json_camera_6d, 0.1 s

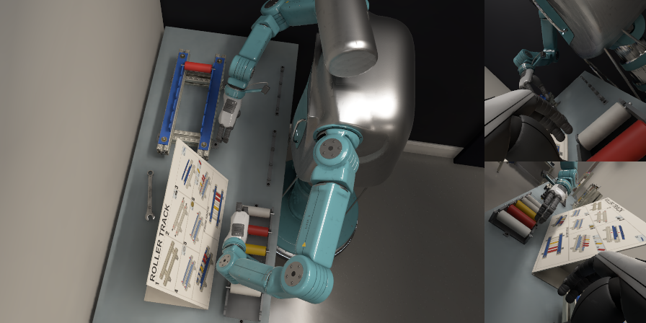R -46 -91 1673, -10 53 84, -39 76 -52, 39, tips 15 19 124, 21 73 125, 4 74 125. L -3 182 1588, 0 0 100, -8 100 0, 39, tips 15 -19 124, 21 -74 126, 4 -74 126. Base. Camera 2365, 4 -42 -91
{"right": {"position": [-0.046, -0.091, 1.673], "rotation": [0.914, 0.382, -0.134, -0.393, 0.757, -0.521], "gripper": 0.039, "thumb": [0.015, 0.019, 0.124], "index": [0.021, 0.073, 0.125], "middle": [0.004, 0.074, 0.125]}, "left": {"position": [-0.003, 0.182, 1.588], "rotation": [0.996, 0.084, 0.005, -0.084, 0.996, 0.005], "gripper": 0.039, "thumb": [0.015, -0.019, 0.124], "index": [0.021, -0.074, 0.126], "middle": [0.004, -0.074, 0.126]}, "base": [0.000, 0.000, 0.000]}

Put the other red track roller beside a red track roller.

{"right": {"position": [-0.045, -0.091, 1.672], "rotation": [0.914, 0.382, -0.134, -0.393, 0.757, -0.521], "gripper": 0.039, "thumb": [0.015, 0.019, 0.124], "index": [0.021, 0.074, 0.125], "middle": [0.004, 0.074, 0.125]}, "left": {"position": [0.020, 0.189, 1.577], "rotation": [0.992, 0.123, -0.014, -0.123, 0.992, 0.005], "gripper": 0.040, "thumb": [0.015, -0.019, 0.124], "index": [0.021, -0.074, 0.126], "middle": [0.004, -0.074, 0.126]}, "base": [0.000, 0.000, 0.000]}
